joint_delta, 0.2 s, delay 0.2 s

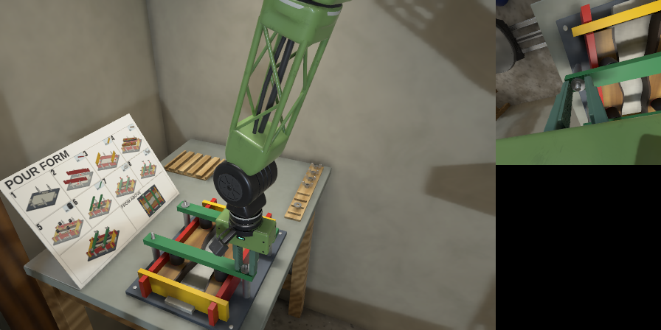R joints -14 55 107 0 17 -102, 812 190 94, 0 0 -100, 90 43 0, 22. Torso joints 862. Base. Camera 417 516 663, 66 -55 -51, -65 -76 0

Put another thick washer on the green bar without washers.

R500500500500500500510 B500500500
